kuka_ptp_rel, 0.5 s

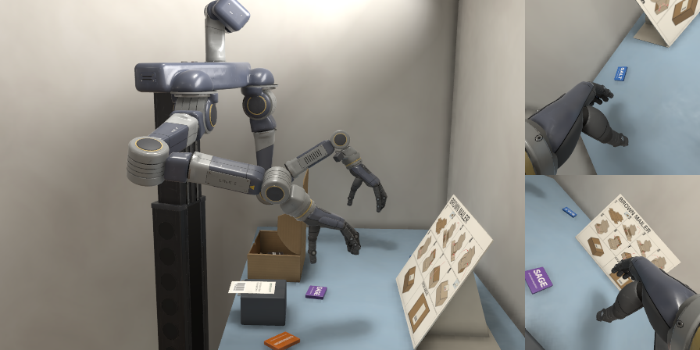R joints 77 74 -105 95 95 -34 -32, 497 -263 1023, 13 11 -98, 76 63 17, 86, tips 15 -4 125, 21 97 125, 4 97 125, -12 98 122, -27 98 106. L joints 14 10 6 112 8 -93 -17, 434 289 1008, -10 2 -99, -99 -1 10, 86, tips 15 4 125, 21 -97 126, 4 -97 125, -13 -98 122, -27 -97 106. Torso joints 726. Base. Camera 899 -1541 1486, -41 89 -20, 91 42 -1

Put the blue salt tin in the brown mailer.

R: PTP_REL {A1 0.11, A2 0.02, A3 -0.02, A4 0.12, A5 -0.02, A6 0.02, A7 0.01}
R: GRIP(85.4)
L: PTP_REL {A1 0.93, A2 13.42, A3 -1.42, A4 -23.19, A5 10.12, A6 6.41, A7 -18.10}
L: GRIP(90.5)
L: SET_thumb({thumb_x -0.1, thumb_y 1.6, thumb_z 0.0})
L: SET_index({index_x 0.0, index_y -2.0, index_z 0.0})
L: SET_middle({middle_x 0.0, middle_y -1.5, middle_z 0.0})
L: SET_ring({ring_x 0.0, ring_y -1.8, ring_z 0.1})
L: SET_little({little_x 0.0, little_y -1.7, little_z -0.2})
